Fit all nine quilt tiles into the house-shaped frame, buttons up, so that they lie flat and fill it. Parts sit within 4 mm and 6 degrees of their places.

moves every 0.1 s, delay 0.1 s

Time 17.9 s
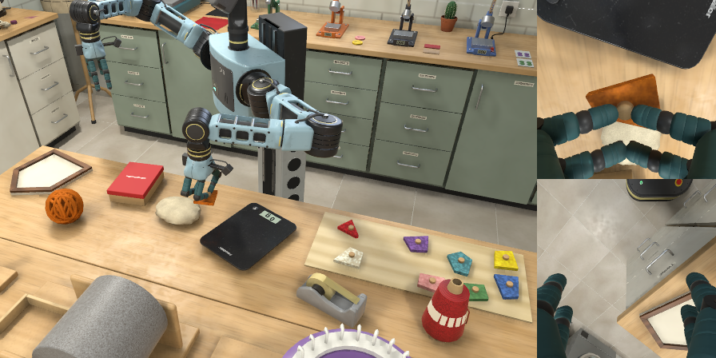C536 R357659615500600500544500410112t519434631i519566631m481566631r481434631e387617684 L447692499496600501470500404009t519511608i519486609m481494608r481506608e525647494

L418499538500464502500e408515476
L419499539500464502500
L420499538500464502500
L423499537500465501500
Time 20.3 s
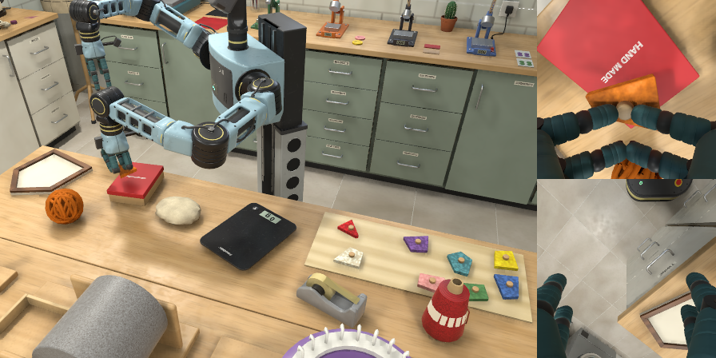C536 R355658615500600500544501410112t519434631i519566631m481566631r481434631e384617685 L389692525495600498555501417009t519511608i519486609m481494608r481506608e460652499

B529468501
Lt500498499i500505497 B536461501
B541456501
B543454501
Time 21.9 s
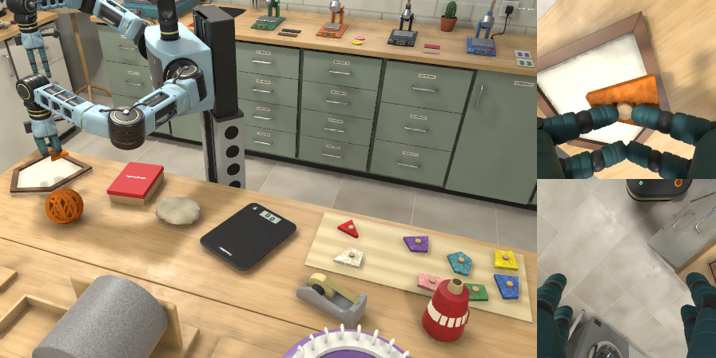C536 R299659636500600500545500411112t519434631i519566631m481566631r481434631e328617706 L333692546495600497556500417009t519511609i519486609m481494608r481506608e405652520

hold
hold
hold
hold
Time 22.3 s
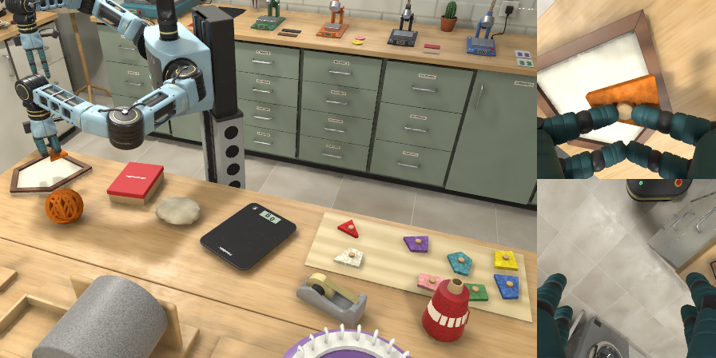C536 R299659636500600500545500411112t519434631i519566631m481566631r481434631e328617706 L333692546495600497556500417009t519511609i519486609m481494608r481506608e405652520

hold
L493501500
L484502500
L470505500
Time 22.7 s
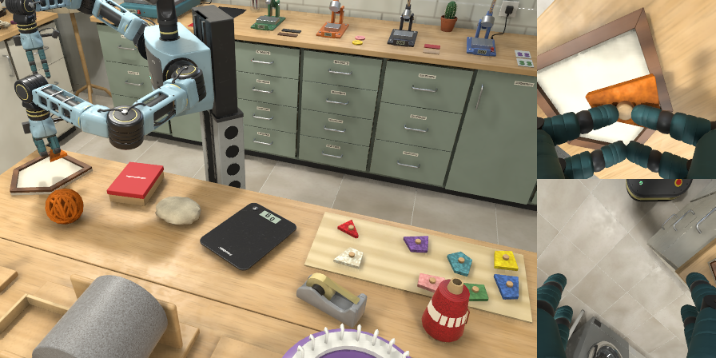C536 R299659636500600500545500411112t519434631i519566631m481566631r481434631e328617706 L331692546496600497556500417009t519511609i519486609m481494608r481506608e403652521

L458508500
L446512500
L440517499
L447521500
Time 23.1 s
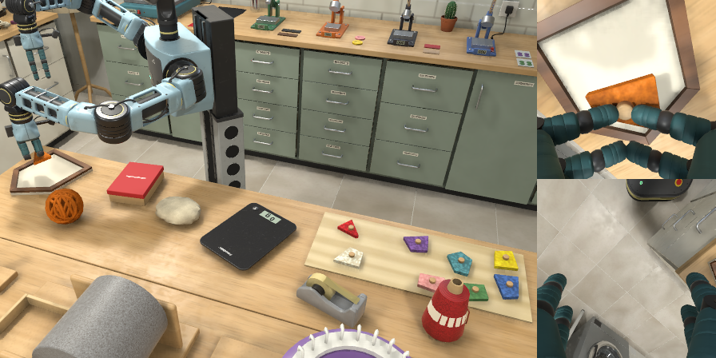C536 R298659636500600500545500411112t519434631i519566631m481566631r481434631e328617706 L314696545497600498556500417009t519511609i519486608m481494608r481506608e390652531

L459524500
L475521500
L488517500
L496510500
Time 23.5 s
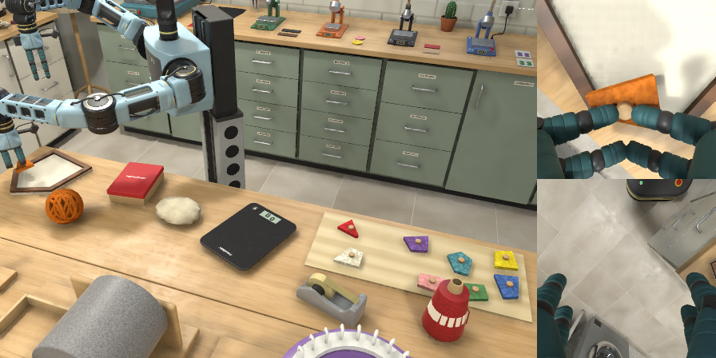C536 R298659636500600500545500411112t519434631i519566631m481566631r481434631e328617706 L303703545497600498556500417009t519511609i519486608m481494608r481506608e382653541

hold
hold
hold
hold
L501503500500501500500
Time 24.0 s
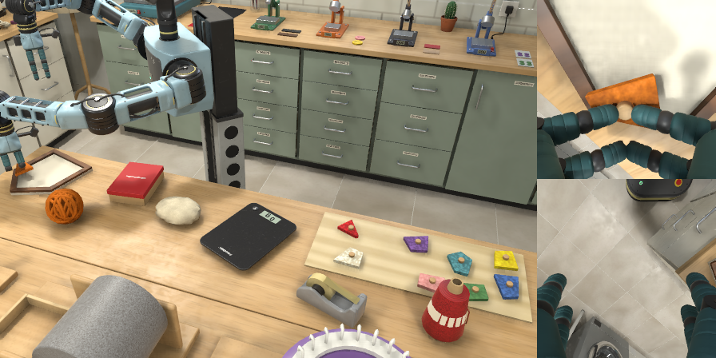C536 R298659636500600500545500411112t519434631i519566631m481566631r481434631e328617706 L303705545496600497556500417009t519511609i519486608m481494608r481506608e382653541

L501507499500502500500
L501512499
L501513500
L501511500
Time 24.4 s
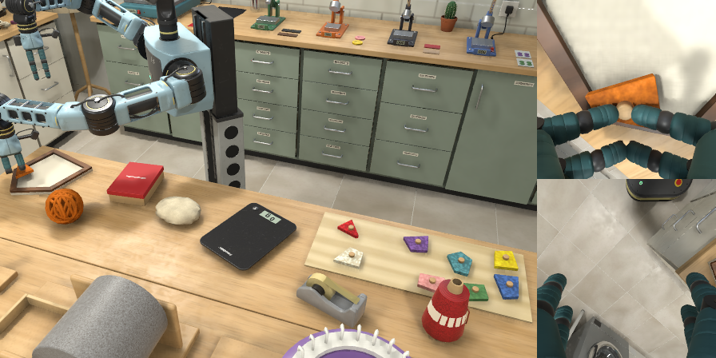C536 R298659636500600500545500411112t519434631i519566631m481566631r481434631e328617706 L302708545496600497555500416009t519511609i519486608m481494608r481506608e382655542

L500507500
L500505499
L500505499
Li500502500
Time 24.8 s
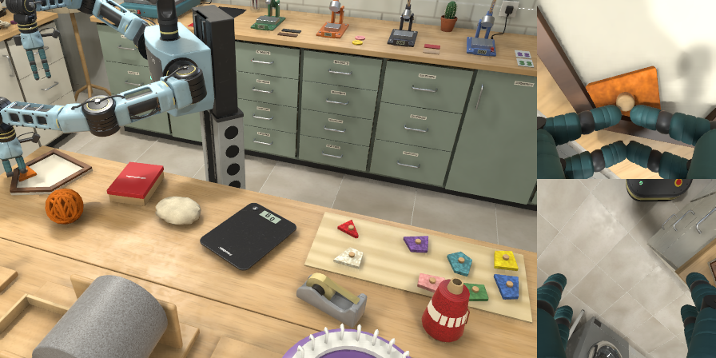C536 R298659636500600500545500411112t519434631i519566631m481566631r481434631e328617706 L302710545496600497554500416004t519510608i519490606m481494608r481506608e381656543

Li500499502m500501500r500499500
Lt500500501
Li500499501
Lm500502499r500498499
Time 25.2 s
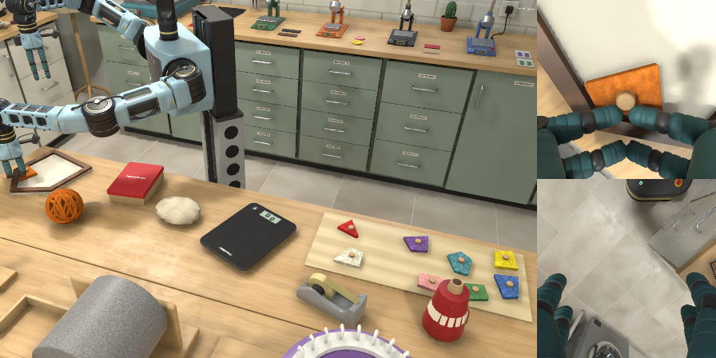C536 R298659636500600500545500411112t519434631i519566631m481566631r481434631e328617706 L302711545496600497554500416004t519509608i519489608m481493608r481507608e381656542

L501500500t500499500i500501500
Lt500501500i500499500m500501499r500499499
Lt500505500i500496500m500495500r500505500
Lt500509501i500492501m500489501r500511501
Lt500510502i500492502m500488501r500512501
Lt500508501i500493501
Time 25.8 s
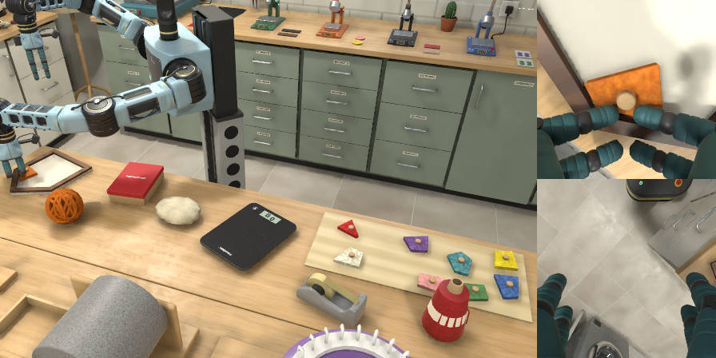C536 R298659636500600500545500411112t519434631i519566631m481566631r481434631e328617706 L302710545496600497554500416016t519516608i519484608m481485609r481515609e381656543

Lt500506501i500494501m500495500r500505500
Lt500505501
hold
L502500500i500498502
L503499501i500499501m500501500r500499500
L505498502t500498499i500503499m500504498r500496498
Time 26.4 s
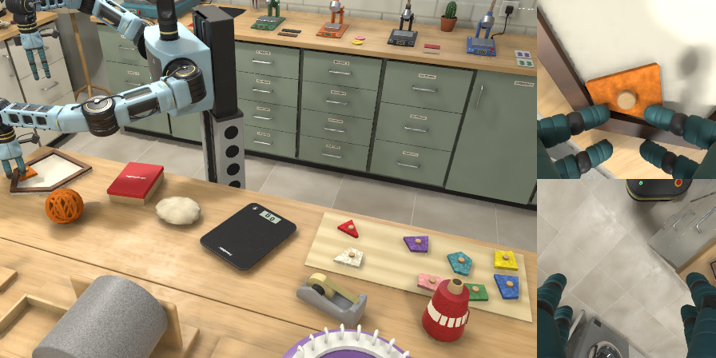C536 R298659636500600500545500411112t519434631i519566631m481566631r481434631e328617706 L302710545496600497554500416027t519522609i519479609m481480609r481520609e381656542

L508498504t500497499i500504498
L508499504m500504498r500496498
L507500504t500499501i500500501m500497501r500503501
L505502502
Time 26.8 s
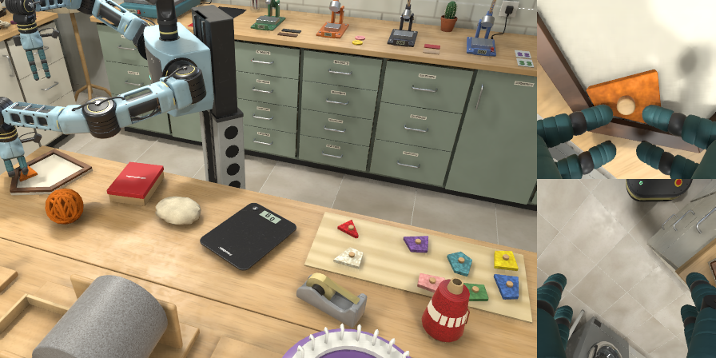C536 R298659636500600500545500411112t519434631i519566631m481566631r481434631e328617706 L304710546496600497554500416021t519519608i519482607m481484608r481516608e383656540

L503502501
L502502501i500499501
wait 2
Lt500496501i500504501m500505500r500495500
L501502500
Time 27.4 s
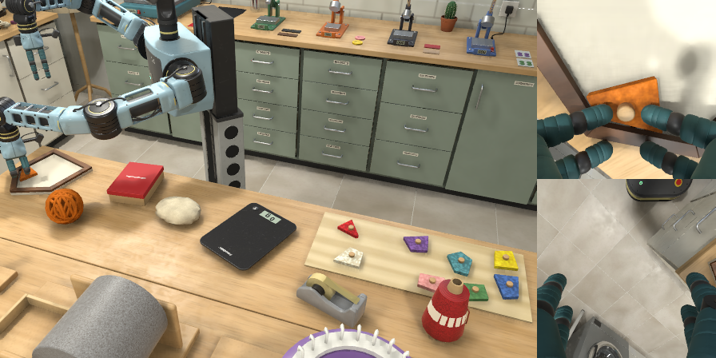C536 R298659636500600500545500411112t519434631i519566631m481566631r481434631e328617706 L304710547496600497554500416021t519519608i519481608m481480609r481520609e383656540

Lt500496501i500504501m500505500r500495500
Lt500495500i500505500m500505500r500495500
Lt500495500m500505500r500495500
Lt500495500i500499500m500505500r500495500
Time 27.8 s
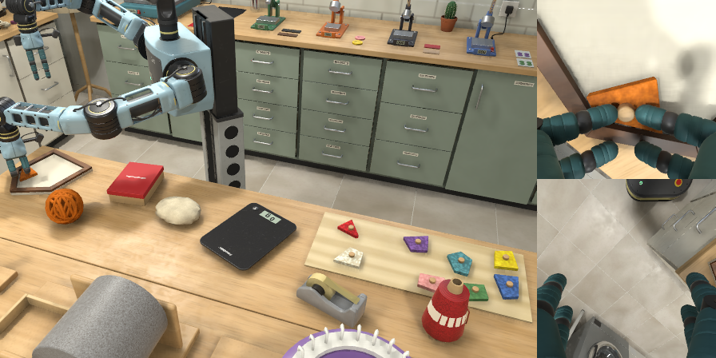C536 R299659636500600500545500411112t519434631i519566631m481566631r481434631e328617706 L304710547496600497554500416011t519513609i519486608m481486609r481514609e383657540

Lt500501500m500505500r500495500
Lm500505500r500495500
Lm500505500r500495500
Lt500500501m500500499r500500499
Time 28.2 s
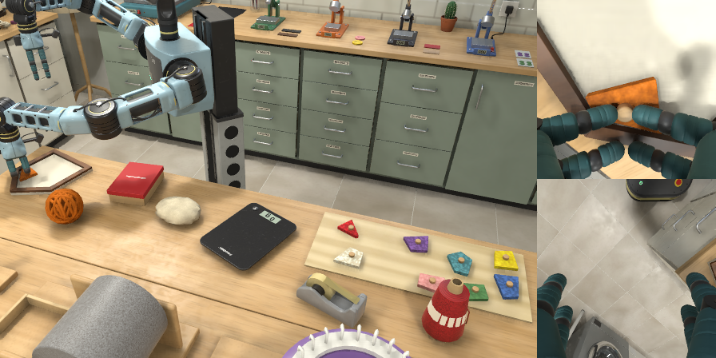C536 R298659636500600500545500411112t519434631i519566631m481566631r481434631e328617706 L305711547496600497554500416011t519513608i519486608m481492609r481508609e383657540

Lt500498500i500502500m500501498r500499498
Li500503499m500502497r500498497
Lt500498499
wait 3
L501500500
L500498500500498500500
L499497499500497500500
L498497498500496500500
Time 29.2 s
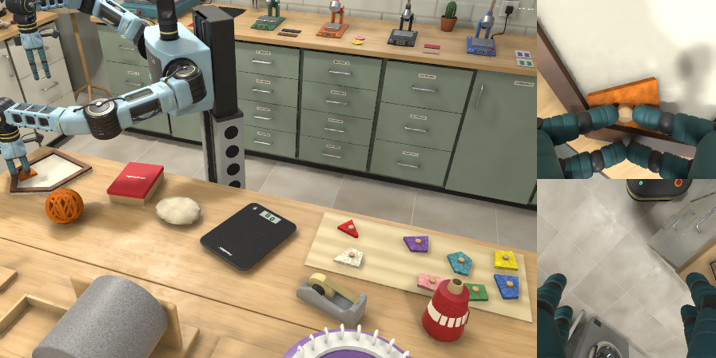C536 R298659636500600500545500411112t519434631i519566631m481566631r481434631e328617706 L304711547496600497555500417010t519512608i519486608m481493607r481507607e383656540

L497498497
L498499497
L498500498
L500501499t500499500i500502500m500501500r500499500
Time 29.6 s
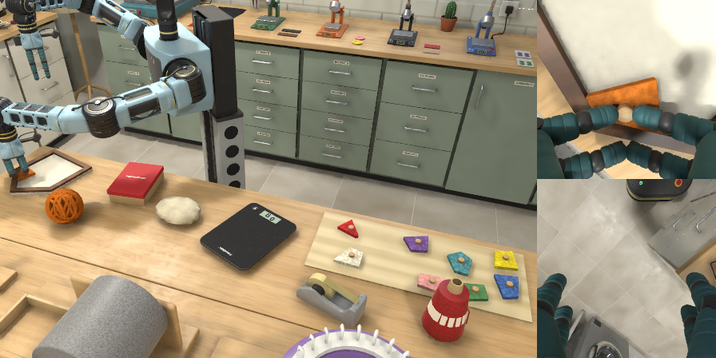C536 R298659636500600500545500411112t519434631i519566631m481566631r481434631e328617706 L303710546496600497558500418010t519512608i519486608m481493607r481507607e382656542

L501501500i500501500
hold
hold
Lr500499500
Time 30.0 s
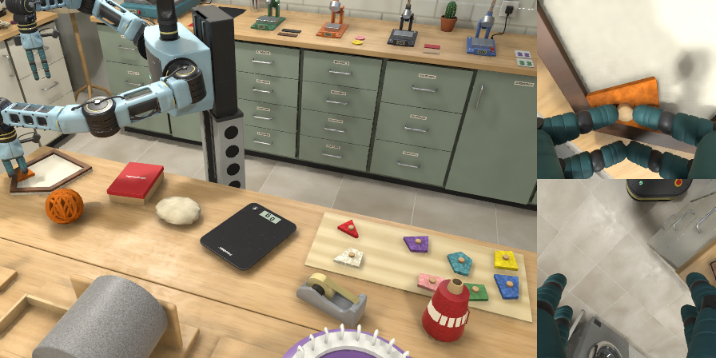C536 R298659636500600500545500411112t519434631i519566631m481566631r481434631e328617706 L303710546496600497558500418010t519512608i519486608m481493608r481507608e382656542

L501499500t500499500m500500499r500500499
L501498500t500501500i500499500m500499500r500501500
L501496500t500504500i500496500m500497500r500503500
L502490500t500506500i500494500m500495500r500505500
L504483500t500507500i500493500m500489500r500511500
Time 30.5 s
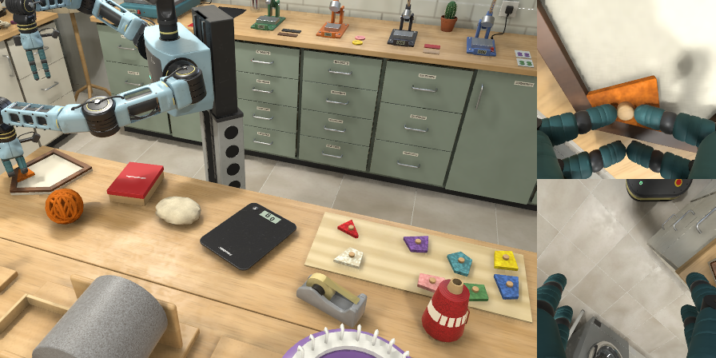C536 R298659636500600500545500411112t519434631i519566631m481566631r481434631e328617706 L303709546496600497558500418017t519516609i519483609m481491608r481509608e382655542

L514475501500499500500t500504501i500498501m500490501r500510501
L528470502t500502500
L550473503500501500500i500501500
L569480503500504500500
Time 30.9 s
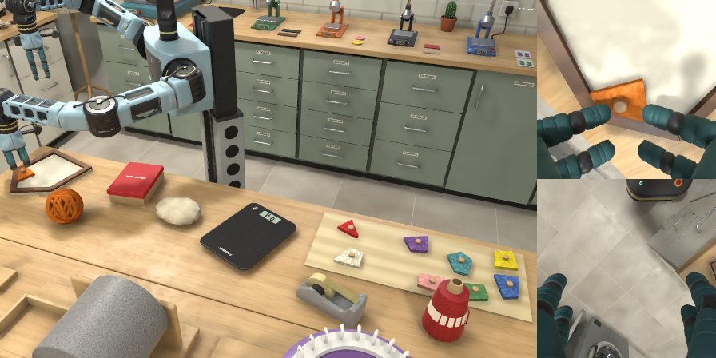C536 R298659636500600500545500411112t519434631i519566631m481566631r481434631e328617706 L310701546495600497558500419023t519520609i519480609m481481609r481519609e388653534

L582489501500507500500
L587493496501510499500
L588496489
L586497480
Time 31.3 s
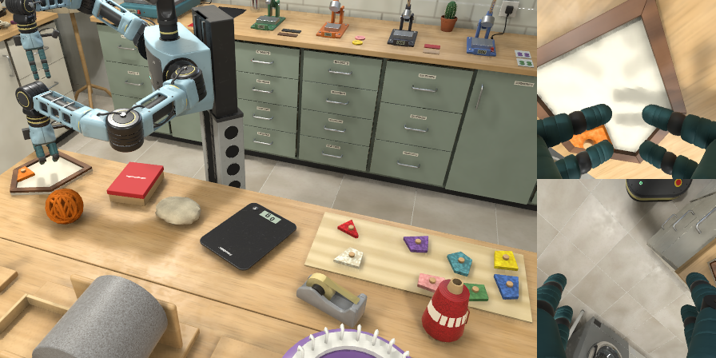C536 R299659636500600500545500411112t519434631i519566631m481566631r481434631e328617706 L337697545493600497550501414023t519520609i519481609m481481609r481519609e410655517

L584497472501497497500
L583497465501492498500
L581497459501486498500
L580498455500482498500
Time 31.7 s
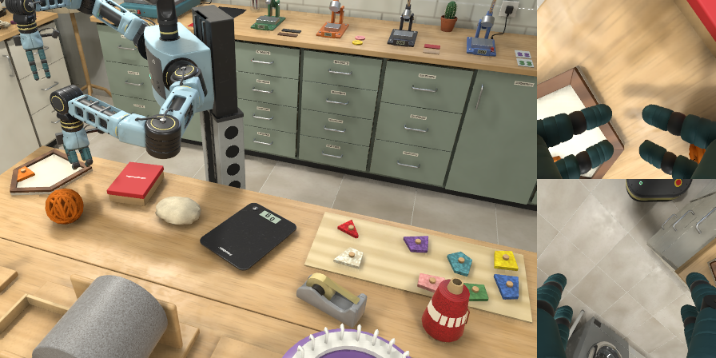C536 R299659636500600500545500411112t519434631i519566631m481566631r481434631e328617706 L364697534494600497556501417023t519520609i519481609m481481609r481519609e439653511

L578498453500484498500
L577498452500488498500
L576498453500492498500
L576498453500494498500e572482538
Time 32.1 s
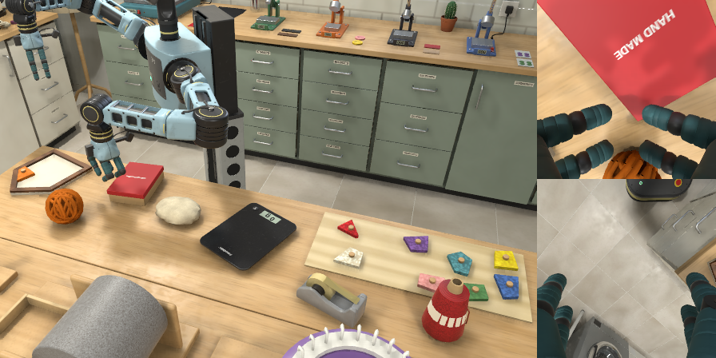C536 R299659636500600500545500411112t519434631i519566631m481566631r481434631e328617705 L389696518495600496568501427023t519520609i519481609m481481609r481519609e468646517

L576499454500495499500e563484543
L576499455500496499500e554490544
L577500456500496499500
L578499457500496499500
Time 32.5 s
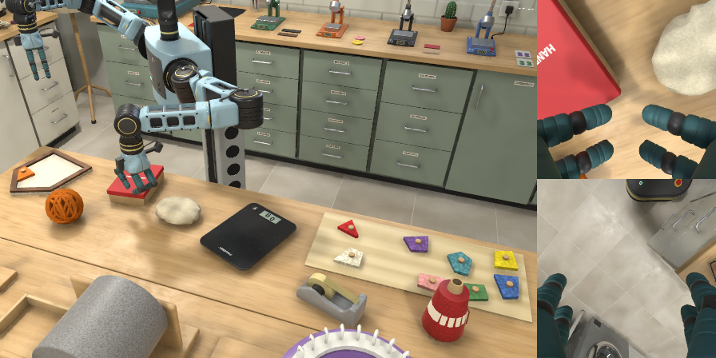C536 R299659636500600500545500411112t519434631i519566631m481566631r481434631e328617705 L414696503496600497572501430023t519520609i519481609m481481609r481519609e488642532

L580500460500496499500
L581500462499496499500e526495538
L583500465499496499500e521498534
L584501468499496499500e517500530
